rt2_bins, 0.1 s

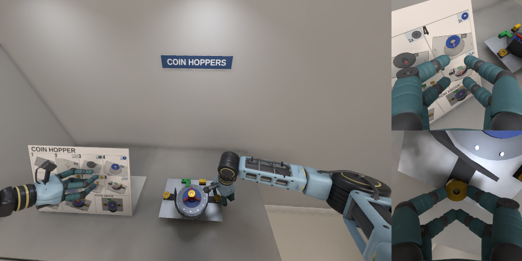R 412 -151 65, 1 0 -100, 95 32 0, 20, tips 17 -18 129, 19 18 130, -19 4 126, -19 -5 126. L 442 331 228, 63 -53 -57, -64 -76 0, 18, tips 18 17 130, 19 -17 131, -19 -17 131, -19 17 131. Base. Camera 139 -8 664, 77 -8 -63, -11 -99 0

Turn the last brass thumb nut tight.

0 127 128 128 129 128 116 243 128 128 128 128 128 128 128 128 128 128 128 128 128 128 128 128 128 128 213 128 128 128 128 128 128 128 128 128 128 128 128 128 128 128
